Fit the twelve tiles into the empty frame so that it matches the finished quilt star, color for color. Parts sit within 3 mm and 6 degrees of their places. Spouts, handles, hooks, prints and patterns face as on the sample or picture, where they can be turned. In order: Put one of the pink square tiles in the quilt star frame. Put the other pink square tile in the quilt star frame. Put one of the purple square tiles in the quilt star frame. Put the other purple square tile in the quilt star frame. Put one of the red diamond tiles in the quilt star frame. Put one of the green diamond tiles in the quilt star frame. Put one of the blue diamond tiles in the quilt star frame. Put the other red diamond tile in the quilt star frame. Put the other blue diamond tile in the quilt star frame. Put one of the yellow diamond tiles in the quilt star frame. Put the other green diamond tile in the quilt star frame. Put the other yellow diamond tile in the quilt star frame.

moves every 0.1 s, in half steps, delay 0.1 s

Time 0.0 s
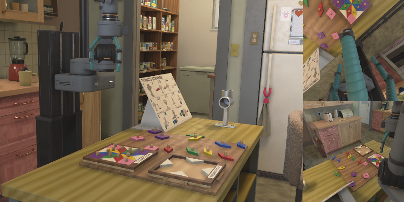C509 R457523597499600499456499410128e448437654

hold
R500506500
R500520500e500518500
R500536500e500536500
R500546500e500544500
R500550500e501542499
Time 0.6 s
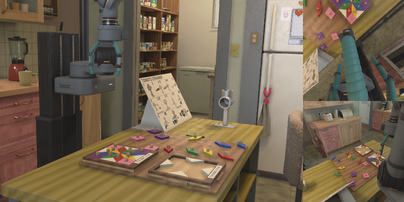C509 R457529597499600499456499410128e448441654

R500546500e500540500
R500536500e499540501
R500522500e499538504
hold
hold
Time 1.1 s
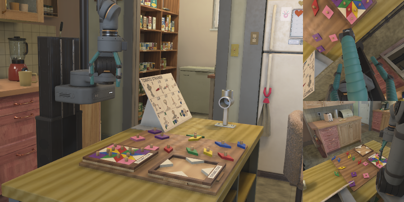C509 R457539597499600499456499410128e448452654

hold
R500502500
hold
R506508503501504499460
R517524508504510493460
